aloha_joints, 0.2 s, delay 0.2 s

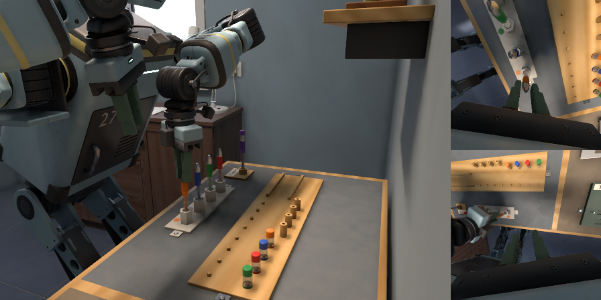R joints 120 73 -63 129 -64 99 -132, 357 -278 283, 0 25 -97, 24 -94 -24, 26. L joints 136 -7 -107 102 104 -68 161, 344 -101 121, 0 0 -100, 84 -54 0, 21. Torso joints 384. Base. Camera 742 -757 414, -39 87 -30, 92 40 -2
[2.376, -0.116, -1.871, 1.785, 1.819, -1.195, 2.804, 0.19, 2.099, 1.266, -1.102, 2.256, -1.113, 1.723, -2.298, 0.24, 0.384, 0.000, 0.000, 0.000]

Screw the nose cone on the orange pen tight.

[2.354, -0.105, -1.850, 1.788, 1.796, -1.215, 2.485, 0.03, 2.101, 1.266, -1.101, 2.256, -1.111, 1.725, -2.298, 0.24, 0.383, 0.000, 0.000, 0.000]
